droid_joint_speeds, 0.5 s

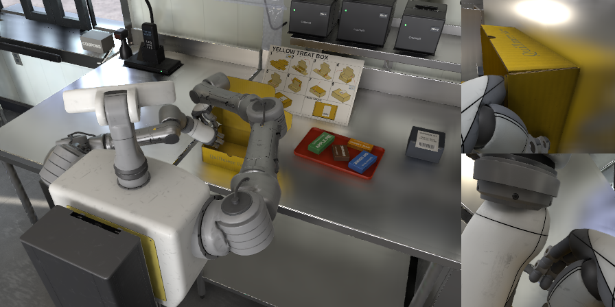R joints 94 8 -86 59 95 -52 -22, 710 191 84, 21 -22 -95, 7 98 -21, 39, tips 14 23 134, 25 77 136, 6 78 135, -11 78 131. L joints 38 49 -46 112 48 -47 -52, 699 172 38, 75 5 -66, 6 99 14, 4, tips 18 -49 132, 25 -71 135, 7 -69 135, -11 -66 131. Torso joints 735. Base. Camera -410 -446 973, 70 34 -62, 43 -90 -1

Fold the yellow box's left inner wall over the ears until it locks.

[0.00, 0.00, 0.00, 0.00, 0.00, 0.00, 0.00, 0.79, 0.000, 0.002, -0.002, 0.000, 0.000, 0.000, 0.000, 0.000, 0.000, 0.000, 0.000, 0.000, 0.00, 0.00, 0.00, 0.00, 0.00, 0.00, 0.00, 1.00, 0.000, 0.028, 0.014, 0.002, -0.017, 0.006, 0.000, -0.010, 0.004, 0.000, -0.004, 0.002, 0.000, 0.000, 0.000, 0.000]
